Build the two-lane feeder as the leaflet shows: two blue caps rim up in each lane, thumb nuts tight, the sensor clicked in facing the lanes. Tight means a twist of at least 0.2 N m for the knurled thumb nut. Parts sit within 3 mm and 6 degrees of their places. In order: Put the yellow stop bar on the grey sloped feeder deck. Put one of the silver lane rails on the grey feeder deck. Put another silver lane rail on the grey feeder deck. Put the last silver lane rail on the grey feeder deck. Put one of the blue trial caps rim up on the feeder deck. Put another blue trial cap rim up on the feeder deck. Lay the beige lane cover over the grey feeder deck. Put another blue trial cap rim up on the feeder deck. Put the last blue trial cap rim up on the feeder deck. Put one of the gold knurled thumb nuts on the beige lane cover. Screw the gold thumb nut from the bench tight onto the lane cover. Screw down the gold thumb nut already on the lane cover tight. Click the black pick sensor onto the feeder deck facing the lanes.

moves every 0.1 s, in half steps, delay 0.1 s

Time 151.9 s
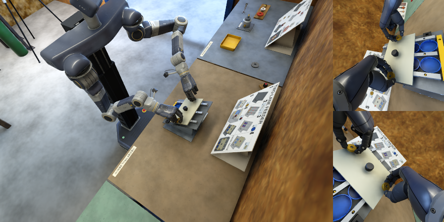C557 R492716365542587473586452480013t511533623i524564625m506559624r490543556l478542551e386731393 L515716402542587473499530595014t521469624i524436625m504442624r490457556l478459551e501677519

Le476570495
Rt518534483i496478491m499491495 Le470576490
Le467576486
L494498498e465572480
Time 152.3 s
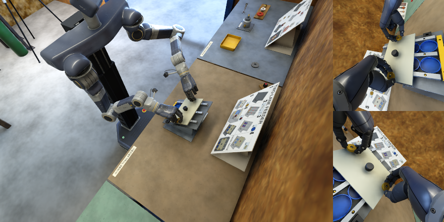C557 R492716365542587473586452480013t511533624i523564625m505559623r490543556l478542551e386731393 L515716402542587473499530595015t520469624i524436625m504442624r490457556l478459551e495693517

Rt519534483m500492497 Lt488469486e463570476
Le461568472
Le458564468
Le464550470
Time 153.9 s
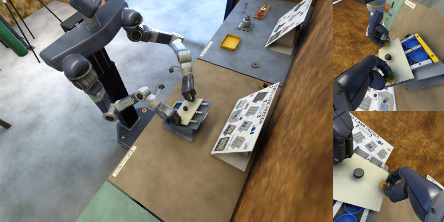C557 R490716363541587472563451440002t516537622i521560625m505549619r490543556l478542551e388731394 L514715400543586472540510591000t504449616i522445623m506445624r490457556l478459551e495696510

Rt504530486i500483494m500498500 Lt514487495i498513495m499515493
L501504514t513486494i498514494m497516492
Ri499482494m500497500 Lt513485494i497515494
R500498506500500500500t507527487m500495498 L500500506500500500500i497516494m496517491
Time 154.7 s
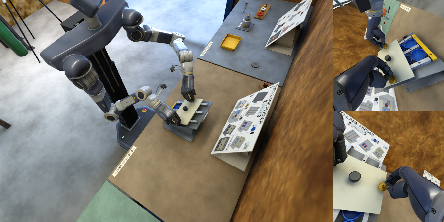C557 R491716362542586472559450437000t516555617i523557625m505550621r490543556l478542551e389731394 L514715399542586471543509590000t506447617i523447624m507444626r490457556l478459551e496695510

Ri497483493 Lt512484492m497521489
Rt503514491m500492496 Li494514494
Rt502514491 Lt511484491i494514494
R500498504500500500500i498483493 L500498504500500500500t511484490m497520489
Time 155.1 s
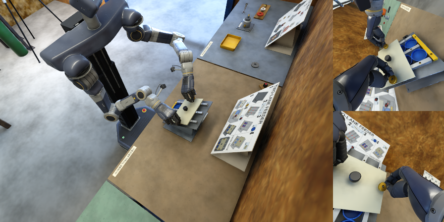C557 R490716363542586472560450437000t516555618i522558625m505550621r490543556l478542551e389731394 L514715399542586471543509590000t507447618i522447625m508444627r490457556l478459551e496695510

R500498504t502513490 Li498516493
Rt502513490i499484494
Rt502512490 Lt511485490i496512494m498520490
hold
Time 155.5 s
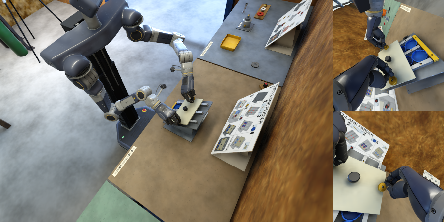C557 R490715362542586472559450436000t517555616i526555625m505549621r490543556l478542551e389731394 L513715398542586470544510589000t507447617i523451624m506444627r490457556l478459551e496695509

Rt500509493i495487495m499495498 Lm498519490
Lt511485490i501512494
Rm500497499 Lm496517491
R501502516t501503497i497490496m501499500 L507500514t511489491i502510495m498515492
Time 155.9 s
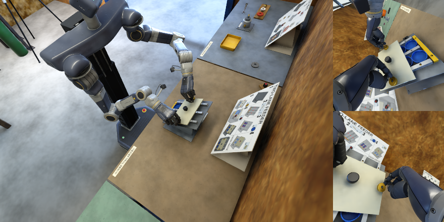C557 R490715362543586472559450436000t515560612i526554625m504544619r490543556l478542551e389731394 L513714398542586470544510589000t508448616i519452623m509445627r490457556l478459551e496695509

R505502526500496502500t500488504i499500499m501508503r500499502l501498502 L509506521504498500500t508504499i502500499m497504497r500502503l500501501
R508504532500494504500t498469509i501512502m501521506r500498506l500499504 L511510525506496500500t504524504i502486502m497488501r500502507l501502506
Rt497463509i500518502m501525506r500497507l501498508 Lt502529505i501484501m500482502r500502506l501502505
R505504522498488504500t497465509i499515501r500499507 L505508516500490504500t503531507i501486500m500483501l501501506
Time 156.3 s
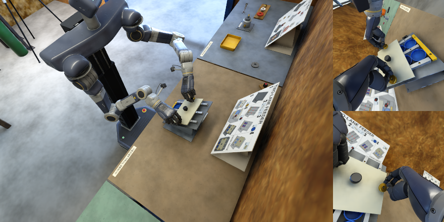C557 R491714365543586472560450437004t515545616i526565627m505562625r490541561l478540555e390731394 L513715401542586472543508590008t513460617i523440625m507435628r490459562l479461556e496695510

R504512508491478510500t499470507i498508500m501509501l500499504 L508510508492478508500t504525506i501488500r500500502
R504514498483462515500t501477505i499501499r500500502 L508510502485460513500t505520506i500494500m499498498r500500502
R500504494473442519500t501495502r500500501l500500501 L500504498473442519500t501506503i500497501r500500502l500500502
R494500498465428522500t500504501r500500501 L496498500467428520500t499497501m499501499r500500502l500500501
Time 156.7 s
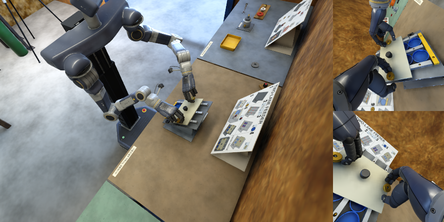C557 R492716366542587473579451464042t514515624i525572626m506571626r490540565l478539559e387731394 L515716402541587473515523596042t517485623i523429625m507427626r490459564l479461559e488705511

R494500502463422524500t500507500i499499499 L496498500463422522500t498494500
R498498502461420524500t500504500i499494499m500496500e523490453 L498498500461418524500t499497500i500504500m500505499
R500498500459416524500t500504500i499493500m500495500 L500500500461414526500t499497501i500506500m500506500
R498500498461416524500t501504501i500495500m500494500 L500500502461416526500i500506500m500506500
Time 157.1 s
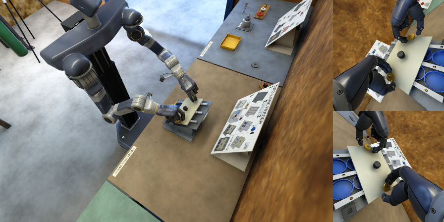C557 R492716366542586472589466529031t514521624i524568625m506568626r490540566l479539560e391729385 L515716401541587473454546576033t515480624i524432626m506431626r490459566l479461560e467724500

R496498500475444517500i500495500m500494500 L498500504475446515500t500496501i500506500m500506500
Rt500504501m500494500 L498500504492480504500t500496500i500506499m500506499
R498500504500498502500t500506500i500498500m500499500 Lt500495500i500506500m500506500
R498500502502504500500t500507499m500500499 L498500504502502498500t500495500i500505500m500501500
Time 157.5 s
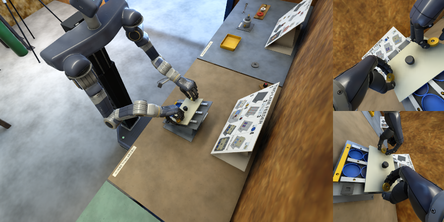C557 R492716366543586473581477553022t515527625i524565626m506564626r490540566l479539560e395727378 L515716401542587473435550557022t515475624i524439625m506437626r490459566l479461560e461727495

R496500502502506500500t500507499 L498500502504504498500t500495500i500499500
R496500502504506498500t501506498i499495498m500494498 L498502502504506498500t500495499i499504499m500505498
R498500502506510496500t502518494i498487496m500487495r500500498l500500498 L498502502504510498500t501483495i498511496m500512495r500500498l500500498e509496511
R498498502506516496500t504529488i497481494m499481492r500500497l501500497 L498500502506516496500t502471489i497518493m499517492r500500497l501500497
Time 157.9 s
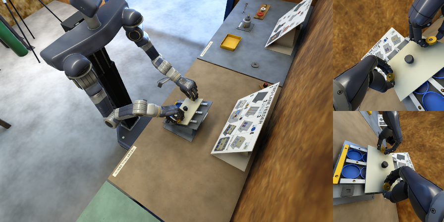C557 R492716366542587474584474548018t515530624i524564625m506564626r490540566l479539559e394727380 L515716401542587473439549562019t516472624i524439626m506438626r490459565l478461559e462727496

R498498502512528493500t504533486i497481493m499480491 L498500502513526491500t503467486i497520492m499519491
R496498502519538487500r500500497l501501497 L498500502519538487500t502467486m499519491r500500497l501499497
R496498500521544485500t506532486m501484492r500500497 L498498502523544487500r500500497
R498498500521544487500l500500498 L496500502523544487500t498468486i495520492m499517492l500500498
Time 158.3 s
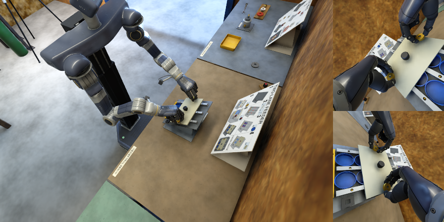C557 R492716366542587474590463522015t510532624i525562625m505562625r490540561l479540556e390730387 L515716402542587473461544581015t522471624i525440626m507441625r490459561l479460555e468723502

R498496498521542487500t511532486m501483492r500500497l500500498 L494500502521542487500t495468486r500499497l500500498e560456539
R496496498519542487500 L494500502521542489500
R496498500519540489500t514532486r500501497l500501498 L494500502521540489500t490469487i497523491m499514493r500499497l500499498
R496498502517538489500 L494500502519538489500
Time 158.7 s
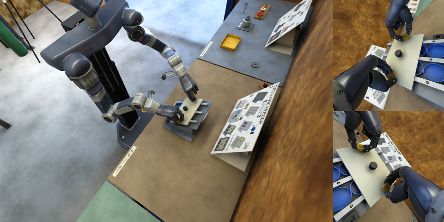C557 R492716366542587473588454488014t508532623i525561625m508562625r490540559l479540553e387731392 L515716401542587473491534594014t527469623i525438626m506443625r490458558l479460553e481713509

R496498502517536489500t516532486m497482491l500501498 L494500502519538489500t486470487r500499498l500499498
R496498502517534489500t517532486i496484494r499501499 L494500502517536491500t485470487i492517493
R494498502517532491500 L494500502517534491500t483471487i491516493r500499499l500499499
R496498504515532491500t519531486i496482493m499486493r499501499l500501499 L494500502517534491500t481471487
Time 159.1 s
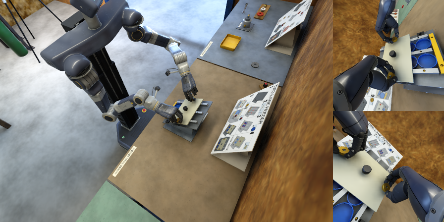C557 R492716365542587473578450461011t507534623i525562625m506558624r490542557l478541552e387731394 L515716401542587473517522596011t528468623i528440626m505444624r490458556l478459551e489703512

R498498506515530491500 L492500502517532491500t481470486i492520491
R501498512515526491500t517529486i496479491m499496498r500501499 L490500499515530491500t485470486m500511495
R503498512512524493500i495477490m500503502 L490502499512528493500i493524490m500510495
R503496514512520493500 L490500501512526493500
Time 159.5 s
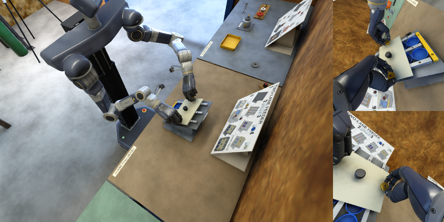C557 R491716364542587472563450441004t510537622i524563625m505549619r490542556l478542551e389731394 L515716402542586473537511592012t524469624i525437627m504446624r490457556l478458551e495696511

R503496512508512494500 L490500501508518494500
R503496512t510529487i497479493m500493498r500501500
L490500501
hold
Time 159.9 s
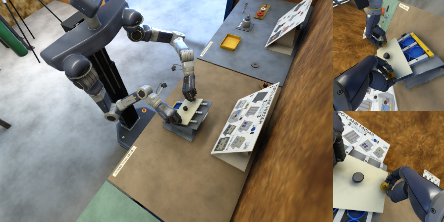C557 R491716364542586472558451435000t506542621i524562626m506548621r490543556l478542551e390731394 L515715401542586473543507590012t524469624i527437627m504446624r490457556l478458551e496695511

Rt512526488i497478492m499493496 Lt490474490i494520492m501507496
Rt511517494i498485495m499499499r500499501l500499501 L490500501502504500500t494490498i498508498m501502499
Rt509497501i499499498m501511502r500498505l501499502 Lt500501500i500499500m500499500
R501498516t507479504i499510499m500520503r500499506l501498507 L490500503t500502500i501498500m500498500
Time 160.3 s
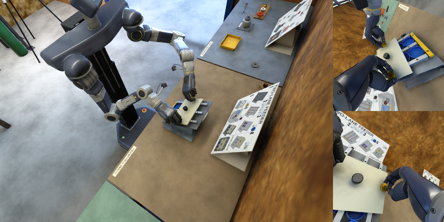C557 R491716364543586472558451435000t505545619i525561626m507554623r490542558l478541552e390731394 L516715401542586473544507590014t526470624i526436627m504446624r490457556l478458551e496694511

R499496518t507487505i499501500m500506502r500499505l500498505 L488498503t499500500i500501500m500499500
R493482522t512479505i500506501m499509502r500500502l500499503 L480482507502502500500t498501500i500500499m500498500
R483462519500496502500t512488502i500503500r500500502l500500502 L471464514t498505500i500496499m500493500e510480507
R471448514494486506500r500500502 L468450532498494504500t495508500i499492498m501487499r500502504l500500503e501480524
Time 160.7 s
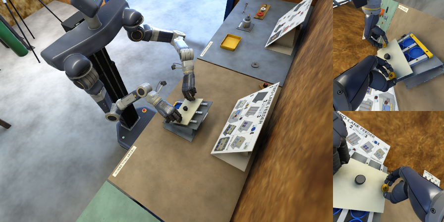C557 R490712367542586473559451436028t516523625i524567626m506567626r490541563l478539557e391731393 L513712403542587473544506589019t524472624i527434626m504441625r490457556l478458551e497692512

R467442510485472509500t500499500 L473444551494484508500t493505500i498494499m502487500r500501504l500501504
R466442496481460513500t497503499r500500502l500500501 L486452579491472514500i498498500m502492501r500500505l501502506
R467448480479454515500t497504499r500499501 L498464604487460519500t496500500i498501500m501498501r500501505l501501503
R472464458477452515500r500499501 L508474617485454521500t497500500i499502500r500501505l500500502
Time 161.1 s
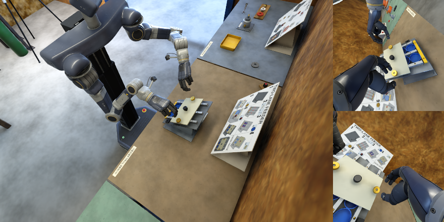C557 R483700367542587473578451461031t516523624i524569625m506569626r490541565l478540559e393729390 L510702420539589475524517596033t517477624i524428626m506429625r490459562l478460557e489694525

R477480443475452515500r500499501l501500501 L514486619487454521500r500502503l500500502e410534577
R485496435475452515500 L524498617489452521500m501500500r500500502e404532565
R495508436477450515500 L534506616489452521500e401534547
R505518440477452515500 L544516612489452519500e406532531
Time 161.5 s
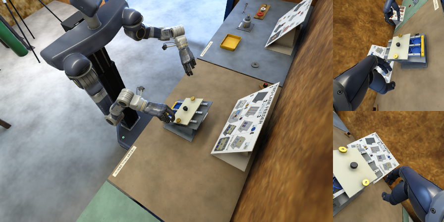C557 R480698355541587473590456496030t515524624i524569625m506569626r490540566l479539560e395728384 L514701443534592478491526596033t515477624i524430625m506429625r490460565l478460558e473700537

R513524447479454513500 L550524611491450520500e419530518
R514526459481458511500 L554530607491450520500l500501501e434526506
R514522467483466509500 L557534603491450518500
R511522477488478505500 L559536599493450516500l501501501e467538472
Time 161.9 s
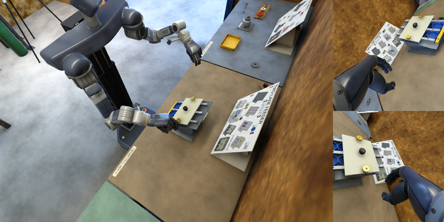C557 R484703344542587473588468534030t515524624i524569625m506569626r490540566l479540560e397723372 L527707469527595482449530581033t515477624i524430625m507429625r490460566l478461559e452709541

R509520484494486504500 L557534593495454516500e487554445
R504512492 L548532579495462514500e501548440
L539528564497470510500e505534452
L528522546500482504500e508522464
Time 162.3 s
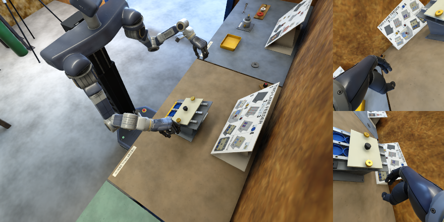C557 R485706341542587473586471541030t515524624i524569625m506569626r490540566l479540560e398723371 L539715487522596485425526560033t515477624i524430625m507429625r490460566l479461560e450718530

L516516529500492502500e507514472
L507508514e505508484
hold
hold
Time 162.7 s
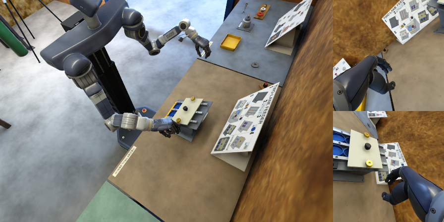C557 R485706342542587473587471541030t515524624i524569625m506569626r490540566l479540560e397723371 L541717491521597485422526558033t515477624i524430625m507429625r490460566l479461560e451720526

hold
hold
R498500500
R500500500 L500498500
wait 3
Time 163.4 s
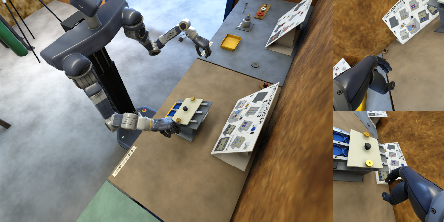C557 R485706342542587473587471541030t515524624i524569625m506569626r490540566l479540560e398723371 L541717491521597486423526558033t515477624i524430625m507429625r490460566l479461560e451720527

B502500497
B508500488
B516500474
L502502496502500500500 B525500460
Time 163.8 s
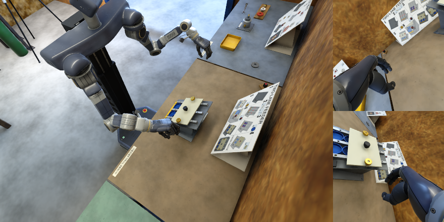C557 R483706337541587471588470537030t515524624i524569625m506569626r490540566l479540560e397723369 L545717484521597484425526561033t515477624i524430625m507429625r490460566l479461560e457720522

L502502494 B533500448
B540500439
B544499432
B545498428
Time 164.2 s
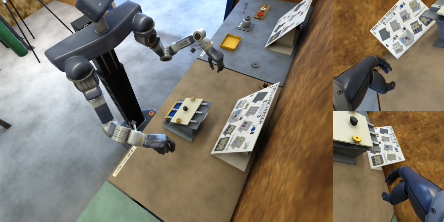C557 R475706312535587465593471521030t515524624i524569625m506569626r490540566l479540560e395723359 L562717446518597482437525573033t515477624i524430625m507429625r490460566l479461560e481720500

B545498428
B543499431
B540499437
B534499446
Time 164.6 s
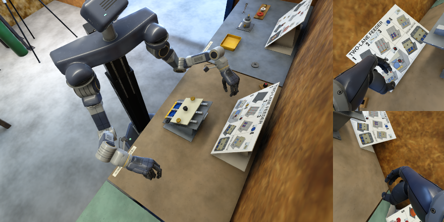C557 R458707286527587458596470501030t515524624i524569625m506569626r490540566l479540560e390723349 L571717398513597479454525585033t515477624i524430625m507429625r490460566l479461560e503720468

B527499457
L496496504 B518500470
B509500484
hold
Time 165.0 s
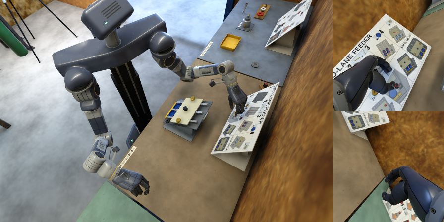C557 R448707275523587456595470492030t515524624i524569625m506569626r490540566l479540560e387723345 L571717376511597478462525589033t515477624i524430625m507429625r490460566l479461560e511720453

hold
hold
hold
hold
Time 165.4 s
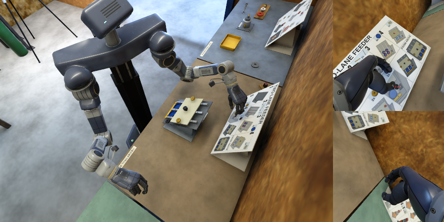C557 R448706276523587456595470492030t515524624i524569625m506569626r490540566l479540560e387723345 L571717377511597477462525589033t515477624i524430625m507429625r490460566l479461560e511720453

hold
hold
hold
hold
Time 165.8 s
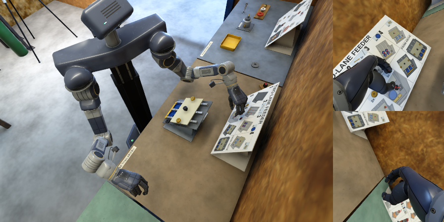C557 R448706276523587456595470492030t515524624i524569625m506569626r490540566l479540560e387723345 L571717377511597477462525589033t515477624i524430625m507429625r490460566l479461560e511720453

R500498504 L500496504
R503494516 L505488518500496500500
R510488537500496500500 L516480541500490502500e504498500
R525490563500490500500 L534480572502474508500e505502490
